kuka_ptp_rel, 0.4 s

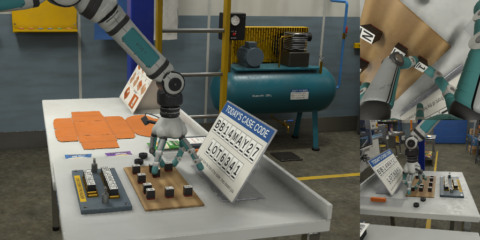R joints -2 70 66 0 43 24, 716 22 27, 0 0 -100, 92 -38 0, 86, tips 0 -19 146, 111 -36 130, 10 14 146, -69 95 129, -111 -36 130. Torso joints 863. Base. Camera 178 -1453 563, 35 90 -25, 93 -35 2

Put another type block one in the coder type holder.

PTP_REL {A1 0.51, A2 -6.10, A3 6.40, A4 0.01, A5 -0.32, A6 -0.51}
GRIP(70.8)
